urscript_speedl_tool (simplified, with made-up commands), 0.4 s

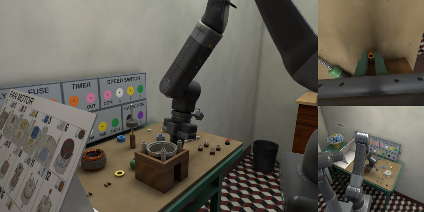R 48 341 675, -17 97 -17, 68 0 -73, 14. Base. Camera 381, 0 24 97, 100 1 0

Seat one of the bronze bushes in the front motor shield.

speedl(in_tool([-0.008, 0.002, -0.034, 0.00, 0.00, 0.00]), a=5)
rq_move(255)
set_base([0.000, 0.000, 0.000])
